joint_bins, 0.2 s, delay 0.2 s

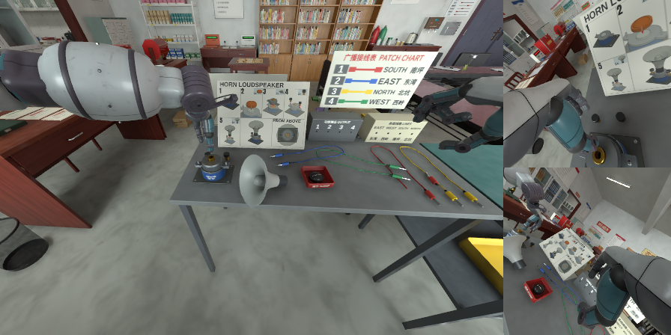R joints 151 91 -102 123 98 -39 -7, 660 -358 1076, 41 19 -89, 69 57 44, 38, tips 22 18 144, 22 98 145, 9 54 93. L joints 143 51 -111 111 62 -84 98, 773 259 918, -2 -1 -100, -82 -57 2, 60, tips 21 -18 153, 29 -98 155, 6 -98 155. Torso joints 316. Base. Camera 251 11 1273, 74 11 -66, 14 -99 0

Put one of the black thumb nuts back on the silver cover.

128 128 128 128 128 128 128 81 128 128 128 128 128 128 128 128 128 119 119 129 116 131 115 154 80 128 126 128 128 128 128 128 129 128 128 128 128 128
